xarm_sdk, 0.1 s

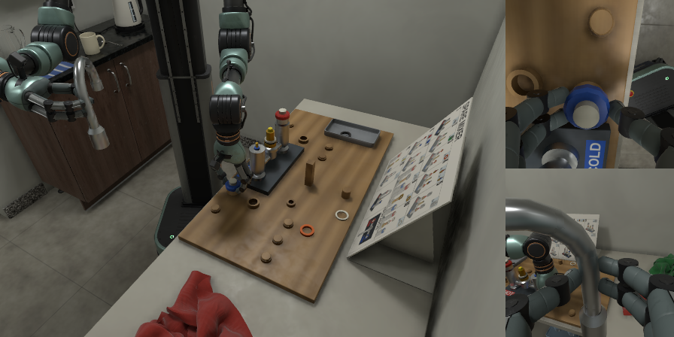R 605 -32 367, 14 97 -17, 99 -15 0, 13, tips 0 -15 144, 12 15 145, -12 14 145. L 492 241 55, 0 0 -100, -47 -88 0, 34, tips 0 25 144, 12 -27 146, -12 -26 146. Base. Camera 1230 348 717, -77 -5 -64, -4 100 -3
right.set_servo_cartesian([605.4, -32.0, 367.4, 179.4, -80.1, 82.3])
right.set_gripper_position(84)
right.move_thumb(0.0, -15.1, 143.6)
right.move_index(11.5, 14.6, 145.4)
right.move_middle(-11.5, 14.5, 145.4)
left.set_servo_cartesian([492.5, 240.9, 54.7, -180.0, -0.1, -28.0])
left.set_gripper_position(230)
left.move_thumb(0.0, 24.6, 144.2)
left.move_index(11.5, -27.0, 146.1)
left.move_middle(-11.5, -26.3, 146.2)
base.move(0.0, 0.0, 0.0)

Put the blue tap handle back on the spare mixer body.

right.set_servo_cartesian([604.9, -32.1, 367.9, 179.8, -80.0, 81.8])
right.set_gripper_position(0)
right.move_thumb(0.0, 16.3, 125.4)
right.move_index(11.5, -14.4, 129.9)
right.move_middle(-11.5, -15.4, 129.4)
left.set_servo_cartesian([486.5, 248.0, 93.8, -180.0, -0.1, -28.0])
left.set_gripper_position(132)
left.move_thumb(0.0, -11.4, 125.2)
left.move_index(11.5, 6.0, 133.0)
left.move_middle(-11.5, 5.7, 133.4)
base.move(0.1, -0.1, 0.0)
